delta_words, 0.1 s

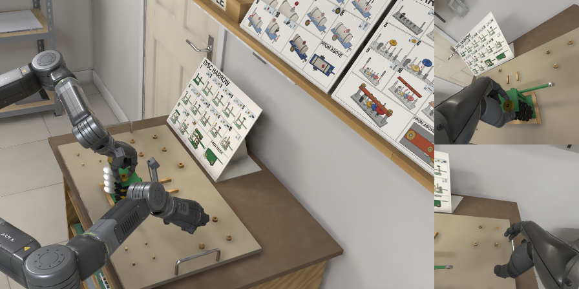R 0 995 1074, -6 91 42, 99 0 13, 69, tips 15 5 124, 24 89 125, 6 89 125, -10 41 66, -21 39 60. L -184 1002 1259, 0 100 0, -66 0 -75, 13, tips 15 -27 125, 15 -67 125, 6 -43 74, -10 -40 66, -21 -39 60. Base. Camera 1157, 5 56 82, 100 -9 0

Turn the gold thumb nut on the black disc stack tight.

R right 0 open 1t500500500m500500500r500500500l500500499 L left 1 cw 28 close 13t501487497i501510498m500500497r500500497l501500497 B500500500
